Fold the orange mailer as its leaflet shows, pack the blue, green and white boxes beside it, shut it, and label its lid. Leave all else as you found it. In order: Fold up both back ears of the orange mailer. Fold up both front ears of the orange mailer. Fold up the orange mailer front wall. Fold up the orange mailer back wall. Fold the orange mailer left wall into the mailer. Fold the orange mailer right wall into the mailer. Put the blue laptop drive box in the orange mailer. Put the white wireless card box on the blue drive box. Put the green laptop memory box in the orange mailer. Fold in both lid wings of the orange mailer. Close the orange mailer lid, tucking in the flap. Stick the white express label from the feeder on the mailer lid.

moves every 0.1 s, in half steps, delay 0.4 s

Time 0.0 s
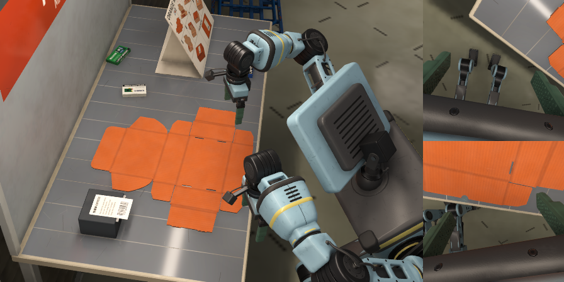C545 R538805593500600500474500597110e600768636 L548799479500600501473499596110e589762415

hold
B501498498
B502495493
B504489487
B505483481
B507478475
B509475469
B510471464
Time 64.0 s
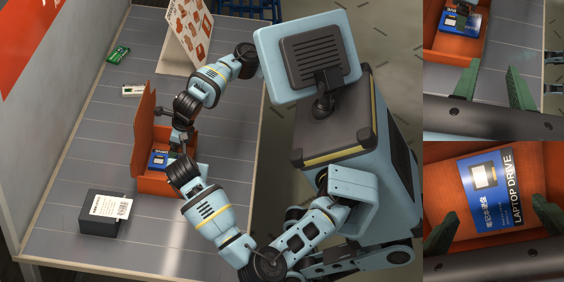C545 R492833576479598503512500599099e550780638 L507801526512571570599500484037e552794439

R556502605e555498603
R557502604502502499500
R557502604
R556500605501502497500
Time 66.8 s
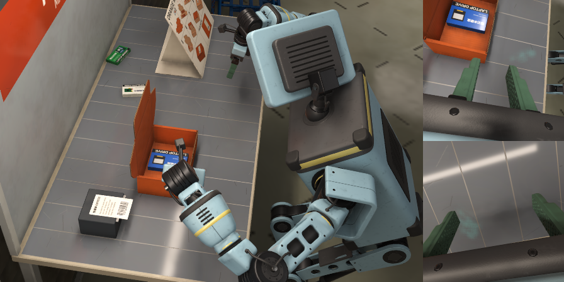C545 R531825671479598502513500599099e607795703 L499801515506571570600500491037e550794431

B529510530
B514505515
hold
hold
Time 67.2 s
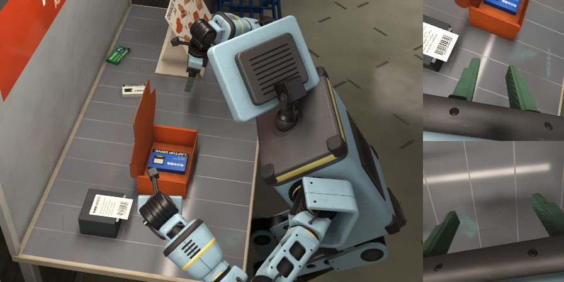C545 R493825648479598500498500600099e564795692 L484801490497571571600500505037e547794414

R503498501
hold
hold
hold
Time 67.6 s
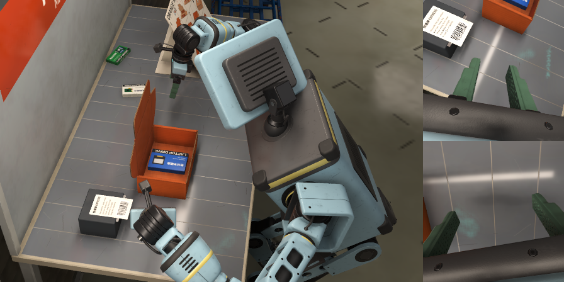C545 R488825644479598499496500600099e557795690 L483801485494571571600500508037e547794411

R461512531500496500511
R421524562500494500500
R406530575500494500500
R406528575500492500500
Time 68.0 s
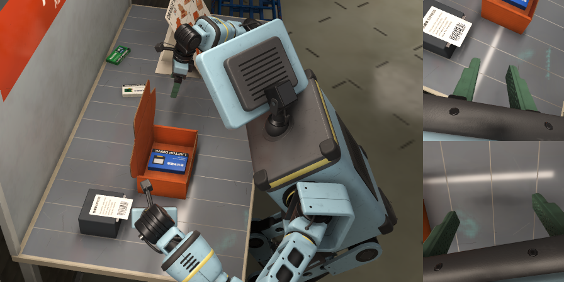C545 R488825644479598499496500600099e557795690 L483801485495571570600500508037e547794411

R406526575500492500500
R411524569501494502500
R445516544501496502500
R481506515
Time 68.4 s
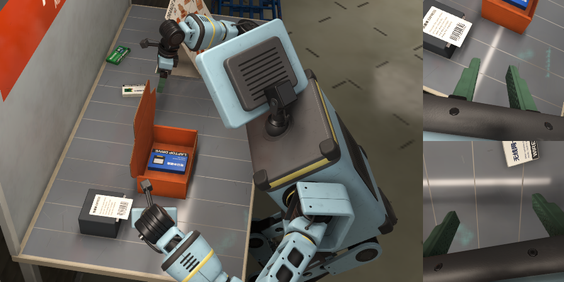C545 R469830659480598498491500600099e550795687 L483801485494571570600500508037e547794411

hold
hold
hold
hold
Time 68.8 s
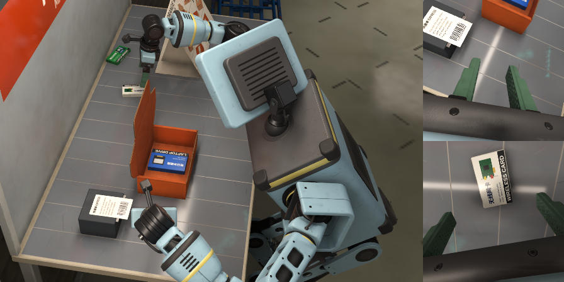C545 R457834669480598497487500599110e543795684 L483801485495571570600500508037e547794411

R478540500500500500479e488502496
R458578499500502500500e471510486
R461584500e475512488
R477568498e482514491
R490536499
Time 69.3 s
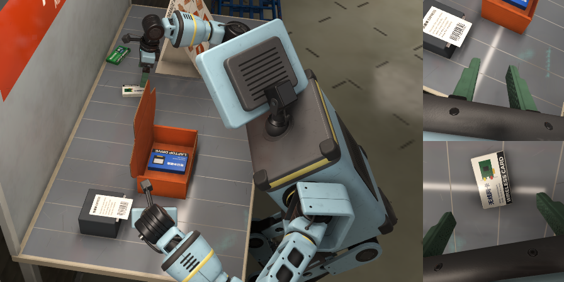C545 R455837669479598497487500599106e542795684 L483801485494571570600500508037e547794411

hold
hold
hold
hold
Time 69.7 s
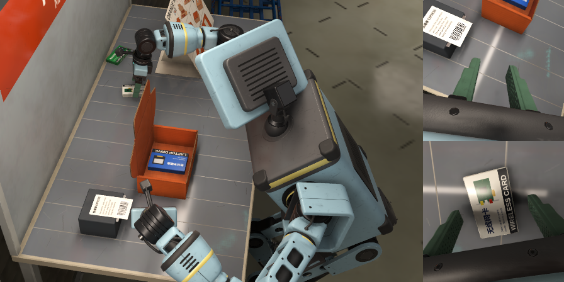C545 R450851668480598498488500599089e537798682 L483801485494571571600500508037e547794411

hold
hold
hold
hold
R501500502500500500465
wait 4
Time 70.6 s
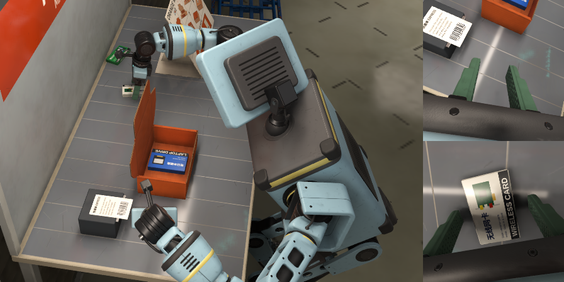C545 R450852668479598498488500599089e537798682 L483801485495571570600500508037e547794411

hold
R500472500
R502420499
R514390493
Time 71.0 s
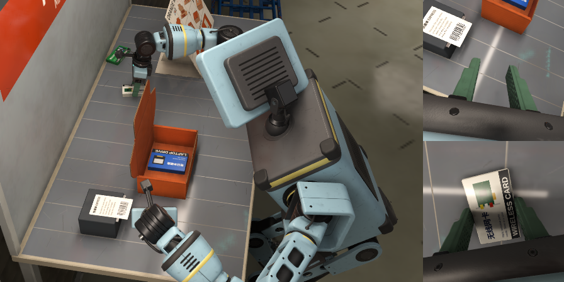C545 R450852669479598498488500599055e537798682 L483801485495571570600500508037e547794411

R537392483500502500500
R564422469500506500500
R590460454500510500500
R607486448500512500500
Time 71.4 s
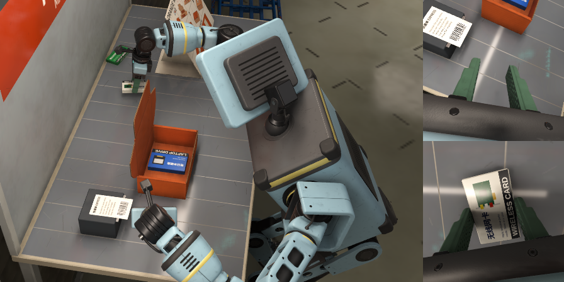C545 R450840668479598498488500599055e538795682 L483801485495571570600500508037e547794411

R612498444500512500500
R611500443499510498500
R609502439501510497500
R598502427501510497500
